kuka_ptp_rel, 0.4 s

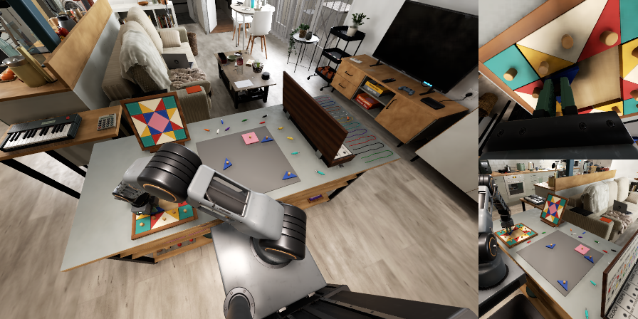R joints -54 50 87 0 42 -19, 363 419 42, 0 0 -100, 96 -29 0, 12. Torso joints 518. Base. Camera 9 142 736, 55 -20 -81, -34 -94 0

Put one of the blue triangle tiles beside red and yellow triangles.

PTP_REL {A1 -0.63, A2 0.74, A3 0.15, A4 -0.01, A5 -0.90, A6 0.65}
GRIP(0.0)
